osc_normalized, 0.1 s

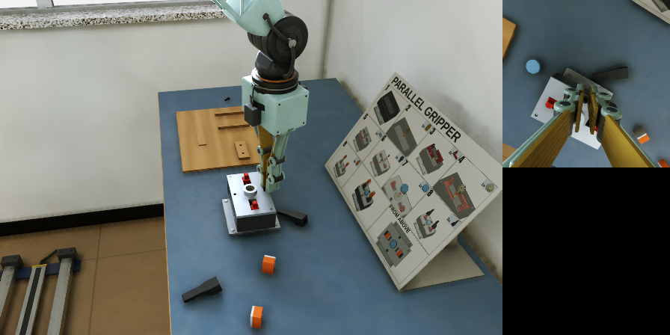R 828 227 95, 0 0 -100, 36 -93 0, 7. Camera 628 -513 710, 16 78 -60, 98 -20 1

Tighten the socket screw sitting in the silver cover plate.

[-0.001, -0.009, 0.000, 0.003, 0.002, -0.256, 1.00]
